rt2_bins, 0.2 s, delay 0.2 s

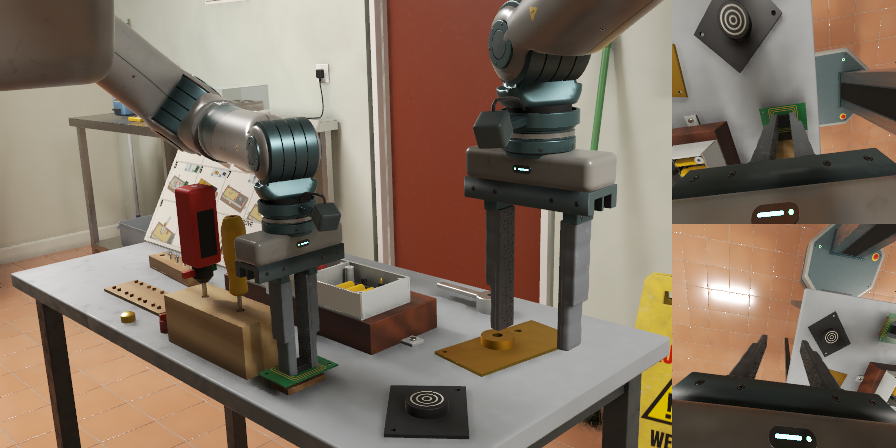R 376 -387 142, 0 1 -100, -1 100 1, 62. L 330 -82 31, 0 0 -100, -100 0 0, 21. Base. Camera -209 -780 417, 64 73 -24, 74 -67 -5

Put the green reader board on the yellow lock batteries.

0 128 128 128 128 128 128 132 155 139 149 128 128 128 229 128 128 128
